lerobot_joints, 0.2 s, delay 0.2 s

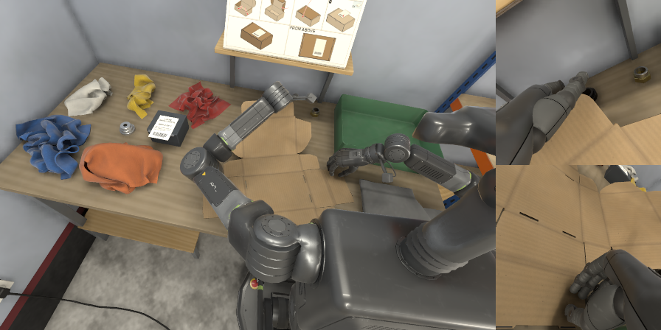R joints 71 42 -72 114 80 -59 -17, 426 -48 18, 5 2 -100, 15 99 3, 15, tips 15 32 124, 21 62 125, 4 62 125, -12 63 122, -28 65 110. L joints 68 40 -46 102 43 -78 49, 611 184 122, 15 -18 -97, -99 -3 -14, 0, tips 64 -96 80, 23 -80 105, 5 -84 111, -13 -79 106, -32 -69 91. Torso joints 196. Base. Camera -66 286 734, 56 1 -83, 11 -99 6
{"right_j1.pos": 71.3, "right_j2.pos": 42.1, "right_j3.pos": -71.6, "right_j4.pos": 113.8, "right_j5.pos": 79.9, "right_j6.pos": -59.4, "right_j7.pos": -16.8, "right_grip.pos": 16, "right_thumb_x.pos": 15.1, "right_thumb_y.pos": 32.0, "right_thumb_z.pos": 124.2, "right_index_x.pos": 20.6, "right_index_y.pos": 62.0, "right_index_z.pos": 125.2, "right_middle_x.pos": 4.1, "right_middle_y.pos": 61.9, "right_middle_z.pos": 125.2, "right_ring_x.pos": -12.4, "right_ring_y.pos": 62.5, "right_ring_z.pos": 121.8, "right_little_x.pos": -27.6, "right_little_y.pos": 64.6, "right_little_z.pos": 109.6, "left_j1.pos": 67.8, "left_j2.pos": 40.4, "left_j3.pos": -46.1, "left_j4.pos": 102.3, "left_j5.pos": 43.1, "left_j6.pos": -77.9, "left_j7.pos": 49.3, "left_grip.pos": 0, "left_thumb_x.pos": 64.4, "left_thumb_y.pos": -95.8, "left_thumb_z.pos": 79.8, "left_index_x.pos": 23.0, "left_index_y.pos": -80.2, "left_index_z.pos": 104.8, "left_middle_x.pos": 4.9, "left_middle_y.pos": -84.1, "left_middle_z.pos": 111.1, "left_ring_x.pos": -13.4, "left_ring_y.pos": -78.7, "left_ring_z.pos": 105.6, "left_little_x.pos": -32.1, "left_little_y.pos": -68.7, "left_little_z.pos": 91.0, "t1.pos": 195.8, "forward.pos": 0.0, "left.pos": 0.0, "turn_left.pos": 0.0}

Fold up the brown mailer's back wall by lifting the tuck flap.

{"right_j1.pos": 70.8, "right_j2.pos": 42.1, "right_j3.pos": -71.8, "right_j4.pos": 113.7, "right_j5.pos": 79.6, "right_j6.pos": -58.9, "right_j7.pos": -17.1, "right_grip.pos": 18, "right_thumb_x.pos": 15.8, "right_thumb_y.pos": 30.1, "right_thumb_z.pos": 124.8, "right_index_x.pos": 20.6, "right_index_y.pos": 61.9, "right_index_z.pos": 126.0, "right_middle_x.pos": 4.1, "right_middle_y.pos": 61.7, "right_middle_z.pos": 125.6, "right_ring_x.pos": -12.4, "right_ring_y.pos": 62.5, "right_ring_z.pos": 121.8, "right_little_x.pos": -27.5, "right_little_y.pos": 64.5, "right_little_z.pos": 109.7, "left_j1.pos": 73.8, "left_j2.pos": 42.7, "left_j3.pos": -40.7, "left_j4.pos": 114.3, "left_j5.pos": 53.6, "left_j6.pos": -90.8, "left_j7.pos": 51.0, "left_grip.pos": 0, "left_thumb_x.pos": 64.4, "left_thumb_y.pos": -95.8, "left_thumb_z.pos": 79.9, "left_index_x.pos": 23.0, "left_index_y.pos": -81.0, "left_index_z.pos": 104.8, "left_middle_x.pos": 4.9, "left_middle_y.pos": -83.6, "left_middle_z.pos": 110.8, "left_ring_x.pos": -13.4, "left_ring_y.pos": -78.6, "left_ring_z.pos": 105.6, "left_little_x.pos": -31.2, "left_little_y.pos": -68.8, "left_little_z.pos": 91.0, "t1.pos": 195.5, "forward.pos": 0.0, "left.pos": 0.0, "turn_left.pos": 0.0}
